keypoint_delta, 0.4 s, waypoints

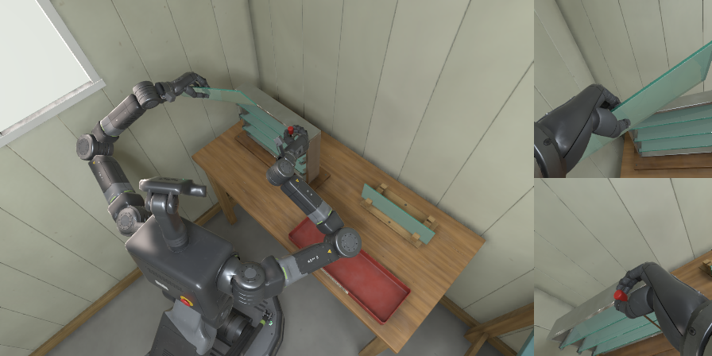R -7 909 809, -29 28 91, 96 3 29, 16, tips 14 31 125, 23 61 125, 6 63 126, -10 43 56, -22 42 51. L -305 806 930, 55 81 19, -44 48 -76, 0, tips 14 -37 124, 19 -53 125, 4 -51 126, -12 -51 120, -27 -49 109. Base. Camera 1260, -9 83 55, 99 10 0

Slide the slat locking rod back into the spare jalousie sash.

R501505500513500505484499496t502519494i499491497m499489495r500499501l500500500 L500498499499501501499501501t503470486i500516492m501510495r500500500l500500500 B500500500
